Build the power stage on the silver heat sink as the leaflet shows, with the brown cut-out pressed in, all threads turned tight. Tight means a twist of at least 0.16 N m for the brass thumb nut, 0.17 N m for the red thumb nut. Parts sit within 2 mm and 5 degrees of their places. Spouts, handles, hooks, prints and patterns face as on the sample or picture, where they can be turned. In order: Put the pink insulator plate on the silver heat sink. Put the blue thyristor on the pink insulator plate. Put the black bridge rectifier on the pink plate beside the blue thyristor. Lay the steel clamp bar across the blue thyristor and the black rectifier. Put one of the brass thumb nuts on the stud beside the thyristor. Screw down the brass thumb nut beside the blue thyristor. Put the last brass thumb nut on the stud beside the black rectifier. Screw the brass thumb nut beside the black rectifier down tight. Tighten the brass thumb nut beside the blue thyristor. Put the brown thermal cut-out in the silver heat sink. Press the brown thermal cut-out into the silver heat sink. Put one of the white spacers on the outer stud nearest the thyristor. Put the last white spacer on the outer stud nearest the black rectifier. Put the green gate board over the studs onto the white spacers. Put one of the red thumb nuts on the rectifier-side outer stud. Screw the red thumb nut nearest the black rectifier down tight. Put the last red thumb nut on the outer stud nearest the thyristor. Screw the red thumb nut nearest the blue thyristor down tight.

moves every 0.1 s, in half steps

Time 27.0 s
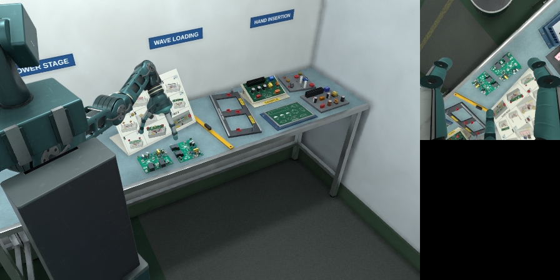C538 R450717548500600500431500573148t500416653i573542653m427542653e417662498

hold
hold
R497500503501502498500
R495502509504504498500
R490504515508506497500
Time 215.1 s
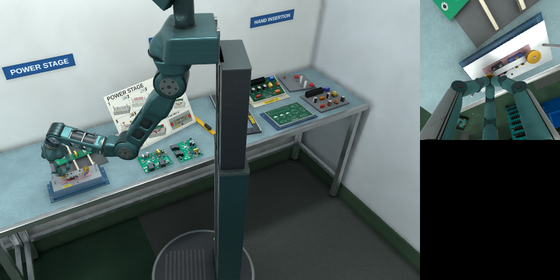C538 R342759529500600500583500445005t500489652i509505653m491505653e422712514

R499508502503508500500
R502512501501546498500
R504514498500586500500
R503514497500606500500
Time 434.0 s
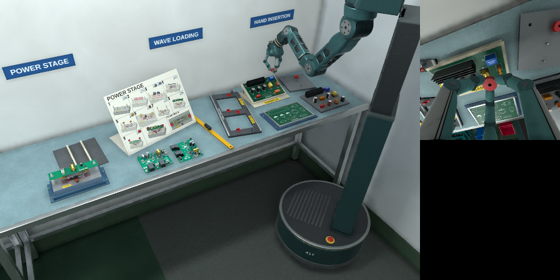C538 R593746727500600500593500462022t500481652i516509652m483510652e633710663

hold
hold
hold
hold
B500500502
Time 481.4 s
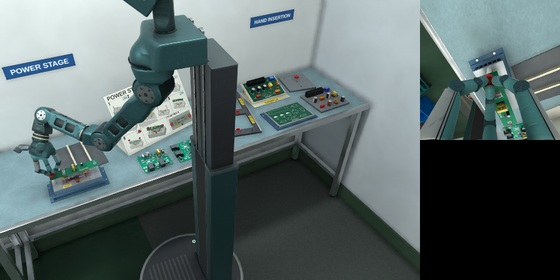C538 R333753525500600501553499585009t500487652i511506652m490506651e402704518

R501514498500616500500m498501502
R500512497500616500500
R498506496500616500500t500501501m498501503
R495500496500600503500
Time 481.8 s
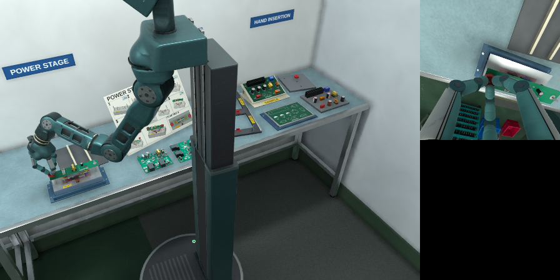C538 R334753525501600500598499519008t500487653i512507653m491505652e411712511

R495496496500522503500m497502503
R497494497502438501500
R497496500500398500500m497502502
R497496503499388502500m498501501
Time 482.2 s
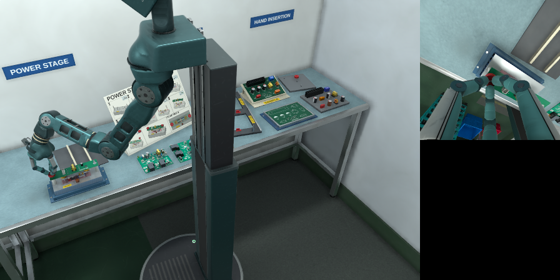C538 R333753524501600501581499558010t500488653i511507652m488507654e409711513

R499498502499388502500m500500499
R499500502499388502500m501499498
R499504502500386500500
R498506499500402500500
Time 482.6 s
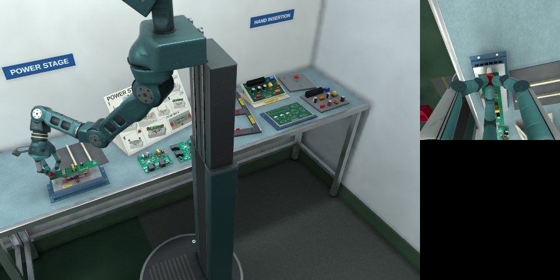C538 R333753525500600501512499599009t500488653i511507652m489506652e399701519

R500510497500480500500t500499499
R503516500500566500500
R504516501500606500500
R503516500500616500500t500498501
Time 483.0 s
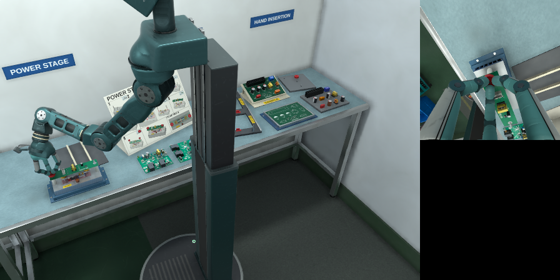C538 R333753525500600500552500585008t500488651i511507652m490506651e402704518

R501514498500616500500
R501514498500616500500t500497502m498501502
R500508497500616500500
R497500497502600501500
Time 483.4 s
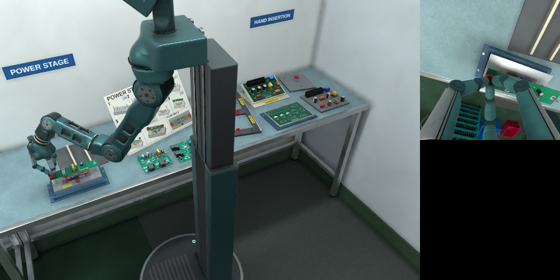C538 R334753525501600500598499519008t500488651i512507653m491505652e411712511

R497496497502522501500t500497502m497502502
R497494497500440500500t500497502
R497496500499398502500t500501500i498499499
R497496503499388502500m500500499
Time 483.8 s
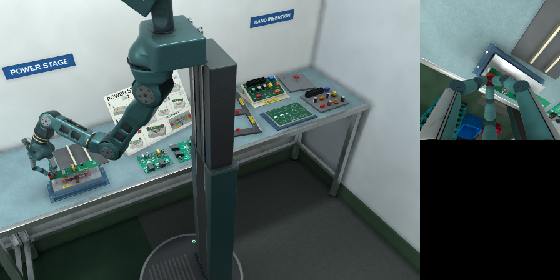C538 R333753524501600500587499549011t500486653i511507652m488507653e409711513

R499498502499388502500
R499498502500386500500
R499504502500388500500
R497506500499404502500
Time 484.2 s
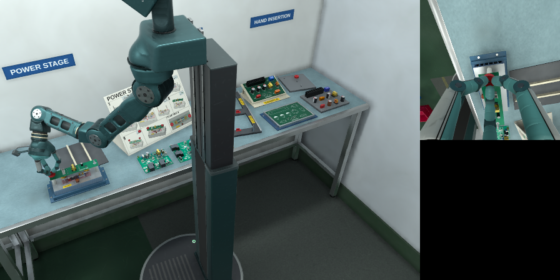C538 R333753525500600501512499599010t500487653i511506652m488507652e399701519

R500512500499480502500
R503514500500564500500
R506514500500606500500m500500501
R504514498500616500500
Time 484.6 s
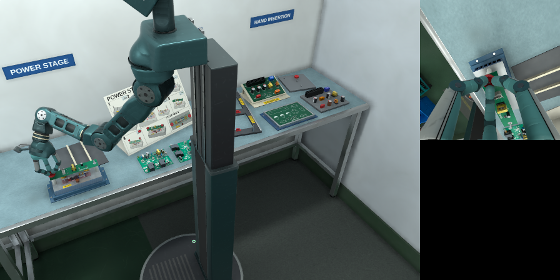C538 R333753525499600501543500590009t500487653i511506652m490506651e402705518

R503514497500616500500m499501502
R501514496498616499500
R500508497500614500500
R497500497500608500500m497502503
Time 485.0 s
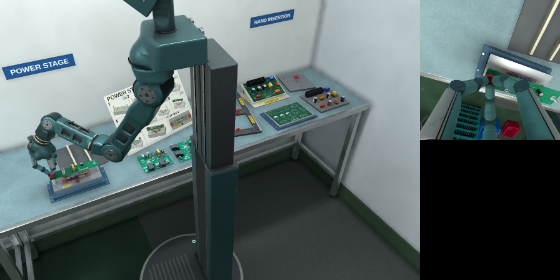C538 R334753525501600500598499518008t500487653i511507652m491505651e411712511

R495500496500568503500
R495500496500526503500i499500500
Rm497502502
hold
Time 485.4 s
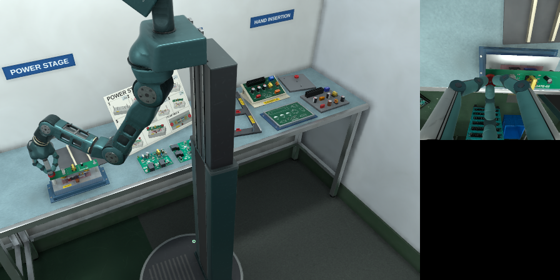C538 R333753525500600500600500498010t500487653i512507653m490506653e412713509

R498502499502494501500
R500500497500454500500i498499499
R500496497500412500500i499499500m496502501
R499496502500392500500
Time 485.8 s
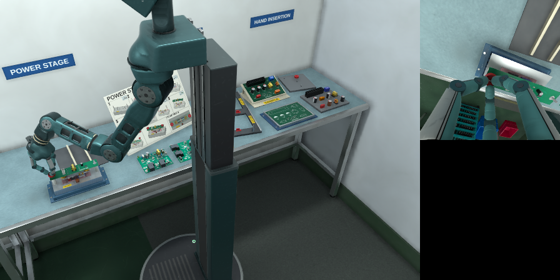C538 R333753524501600501592499540010t500487653i511506653m487507654e411712511

R497498503500388500500m498501500
R497498503499388502500m501499499
R499498502499388502500m502499499
R499502502500388500500m502499499
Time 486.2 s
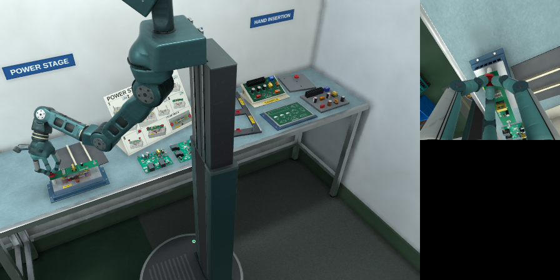C538 R333753525500600501532499595010t500487653i511506653m488507653e402704517

R498508499498402499500
R500512497498480499500
R503516500500564500500
R504518501502606501500
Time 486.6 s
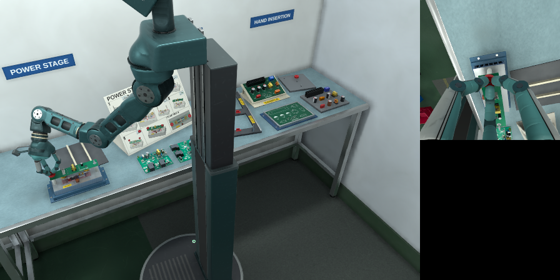C538 R333753525499600500534500594008t500488652i511506653m489506652e399701519

R504516498500616500500
R503516500500616500500m500500501
R501516498500616500500t500498501i500500499
R500508500500616500500
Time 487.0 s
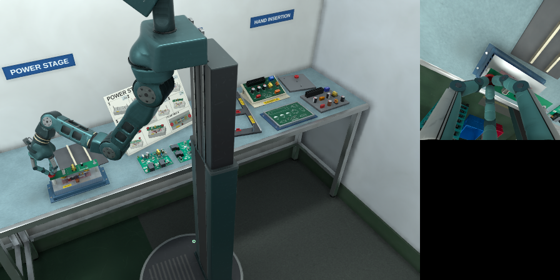C538 R333753525500600500593500538008t500488652i512507653m490506652e410711513

R498502499500602500500
R496498499502528501500t500498501m498501501
R496494499502450501500
R497494500500414500500i498499499
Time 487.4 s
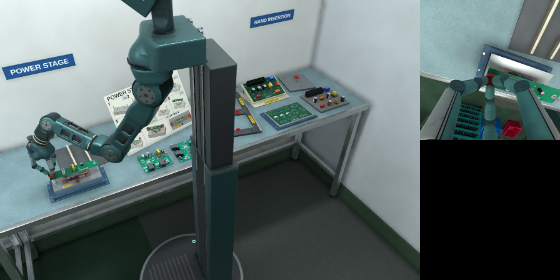C538 R333753524501600501594499534010t500487653i512507652m489506653e411713511

R499496502500406500500t500501500i499499500
R500502500499404502500
R500508500499416502500
R500512500500484500500
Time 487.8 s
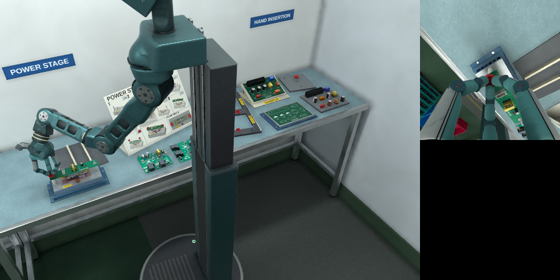C538 R333753524500600500559500581009t500487653i511506652m489507653e405707516

R502516501500556500500
R502516501500590500500
R503516500500598500500m500500501
R500508500500600500500i501501501m500500501
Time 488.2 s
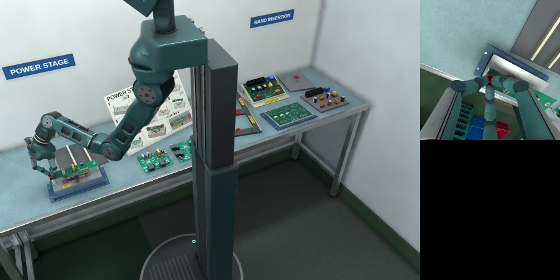C538 R333753524500600500595500532008t500488653i510506652m490506652e410712512

R497502500500592500500
R496498499502558501500m499501501
R497494500503518503500i502501501
R500494500502466501500
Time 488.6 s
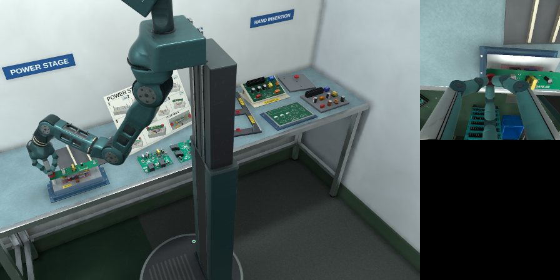C538 R333753524500600500600500503009t500487653i511507653m489506653e412714509

R502498501500422500500i501500500
R499500502500404500500i499500500
R499498502500402500500
R499498502500400500500
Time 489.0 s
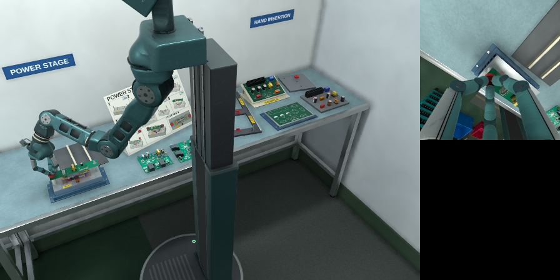C538 R333753525500600501574499567009t500487653i511506653m489506653e408710514

R499500502500400500500
R497500500500400500500
R497498500497408500500
R498498499497442500500
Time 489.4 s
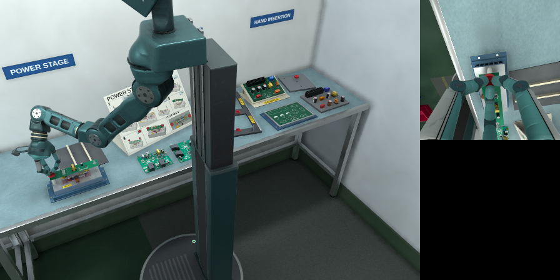C538 R333752524500600500515500599009t500487653i511506653m489506653e398701519

R500500500
hold
R500498500500500500500
hold
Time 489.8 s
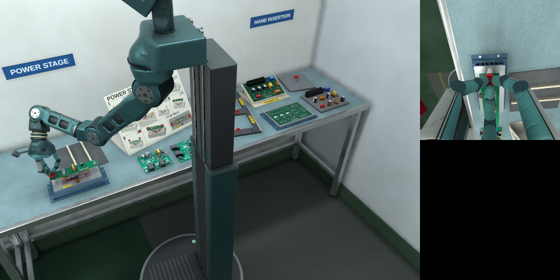C538 R333752524500600500511500599009t500487653i511506653m489506653e397699519

R500500500t500498500i502501500m498501500
Rt500492500i507504500m493504500
Rt500488500i511506500m490506500
R500500500
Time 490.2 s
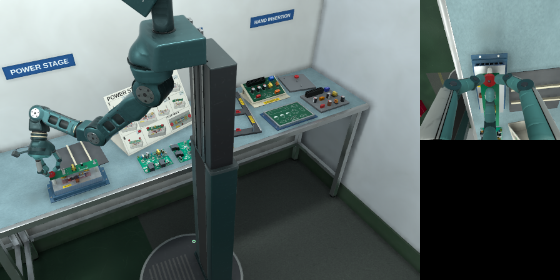C538 R333752524500600500511500599027t500478653i518511653m482511653e397699519

hold
hold
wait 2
R500502500
R500508500
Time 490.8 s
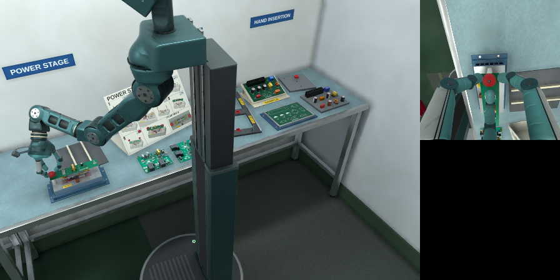C538 R333753524500600500511500599034t500475653i522513653m479512653e397699519

R500514500
R500518500
R500518500
hold
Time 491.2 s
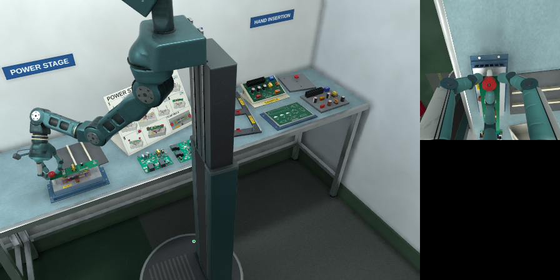C538 R333756524500600500511500599034t500475653i522513653m479512653e397699519

hold
R500500500
hold
Rt500504500i497498500m503498500
Rt500506500i495497500m505497500
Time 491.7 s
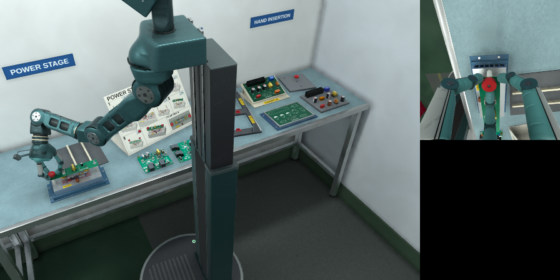C538 R333756524500600500511500599030t500477653i521512653m480512653e397699519

Rt500506500i495497500m505497500
Rt500505500i495497500m501499500
R500500500t500506497i493496497m508495496
Rt500515492i483490489m520489488
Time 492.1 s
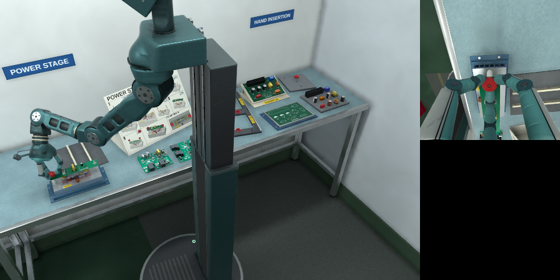C538 R333756524500600500511500599022t500481653i515509652m482511653e397699519

R500500500502506501500t500515491i483490488m522488487
R500500500502532501500t500513494i487492492m518490490
R500498500500562500500t500513494i486492492m520489489
R500498500500578500500t500515492i483491490m522487487
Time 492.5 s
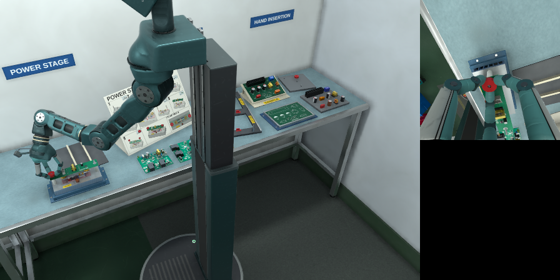C538 R333757525500600500541500591021t500482652i514508651m482510652e401703518

R500498500500580500500t500516492
R500498500500578500500t500517492i482490489m524486486
R501498498502578501500t500516492i483490489m523487486
R500498497502580501500t500515492
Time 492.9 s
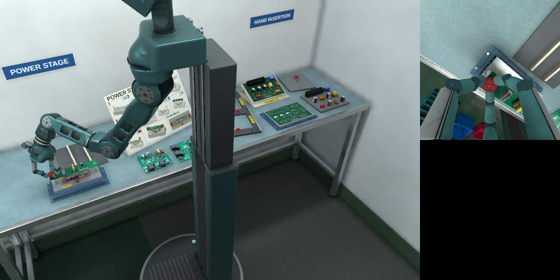C538 R333757525500600501585499553020t500482652i514508651m482510652e409710514

R500498497499580502500t500516492i481490489m524486486
R500498497499580502500t500519490i479488486m526485483
R500498497502574501500t500517491i480489488m525485484
R498498499502546501500t500518490i479489486m526484483
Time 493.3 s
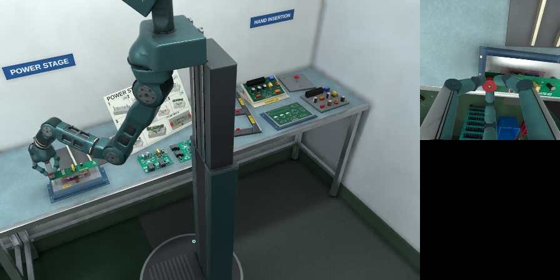C538 R333757525500600500600500501020t500482652i515508651m482510652e413714509

Rt500521489i476487484m529483480
Rt500522488i475487483m530482479
R498498499500500500500i475487483
Rt500516491i480490488m524486485
Rt500506498i493496497m509495497
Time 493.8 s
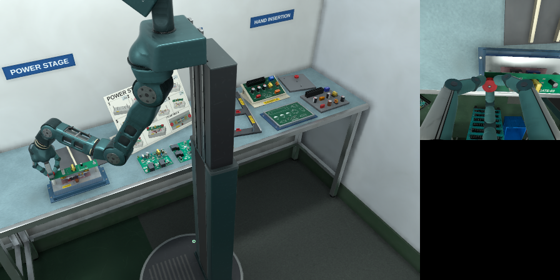C538 R333757525499600500600501498020t500483651i514508651m482510652e414714508

Rt500499500i501500500m499500500
Rt500499500
Rt500499499i501501499m499501499
Rt500498499i501501499m499501499
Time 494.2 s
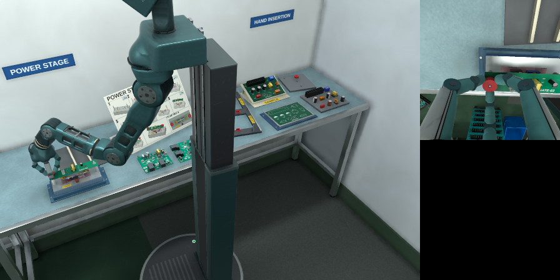C538 R333757525499600500600501498025t500481652i517510652m480511653e413714508

Rt500497500i502501500m497502500
Ri502501500
R501500498500494500500m499500500
R501498498501460498500t500498500
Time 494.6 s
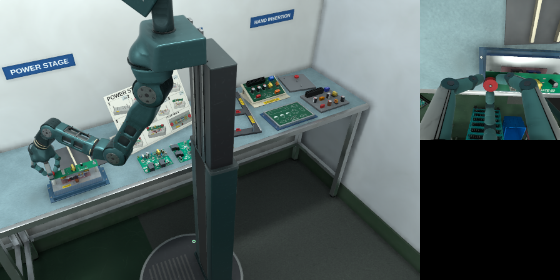C538 R333756524499600500600501500030t500478652i519511652m478513653e413714508

R502496501500422497500i502501500
R500496503498404499500t500498501i502501501
R499500502500400500500i502501501
R499500502500400500500
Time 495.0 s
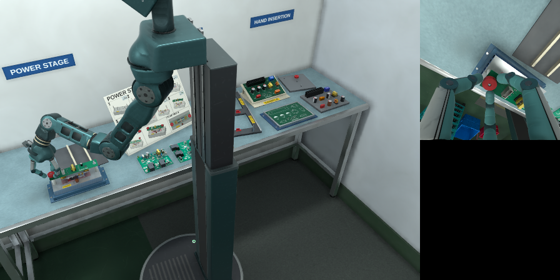C538 R333756524500600501585500552033t500476652i521512652m478513652e409710514

R500500500500400500500t500499500
R500502500500400500500
R498502499498408499500
R497500500498442499500
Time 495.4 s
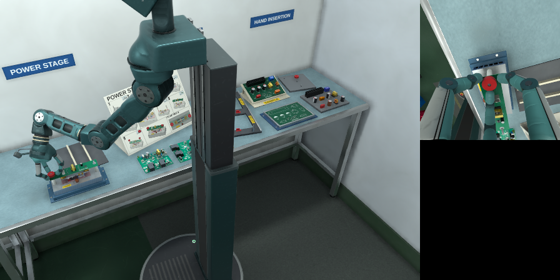C538 R333756524500600501520499598034t500475653i521512652m478513652e399701519

hold
hold
R501500498500500500500
hold
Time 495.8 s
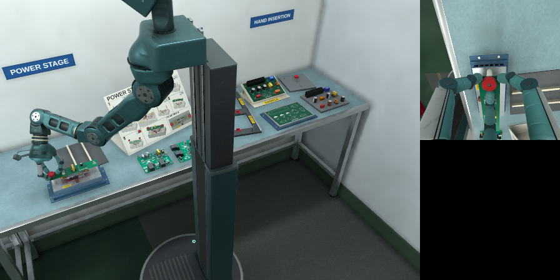C538 R333756524500600500511500599034t500475653i521512652m478513652e397699519

R500500500t500503500i498499500m502499500
Rt500505500i496498500m504498500
Rt500505500i496498500m504498500
Rt500505500i496498500m504498500
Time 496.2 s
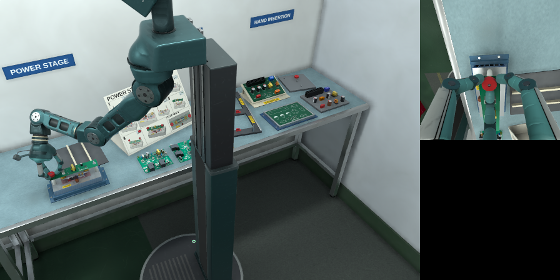C538 R333756524500600500511500599027t500479653i518511652m481511652e397699519

Rt500501500i496498500m504498500
Rt500502499i499499499m501499499
Rt500511495i488493493m512493493
Rt500520490i477487486m523487486
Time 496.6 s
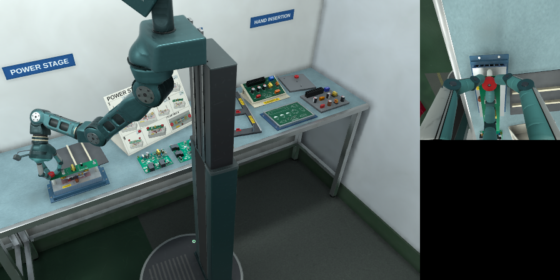C538 R333757524500600500511500599022t500481652i516509652m483510652e397699519

R500500500500506500500t500525486i471483480m529483480
R500498500500534500500t500526485i471483479m530483479
R500498500502562501500
R500498500502576501500t500525486i472484480m529483480
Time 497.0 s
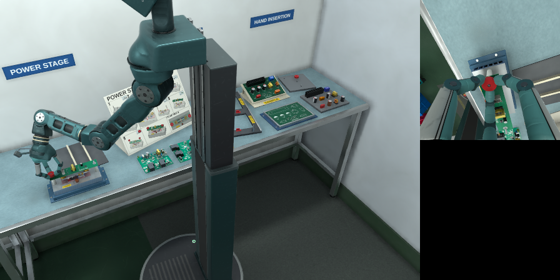C538 R333757525500600501534499594020t500481652i515508651m484509651e401703518

R500498500499580502500i473484480m528483480
R498498499499580502500
R498498499502580501500
R498498499502580501500
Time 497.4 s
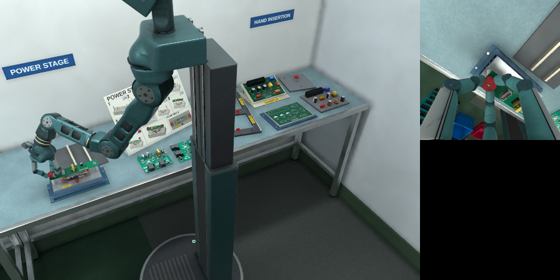C538 R333757525500600500585500553020t500481652i515508651m484509651e409710514

R497498497502582501500
R497498497500582500500
R497498497500576500500
R496498499502548501500i473484481m527483481
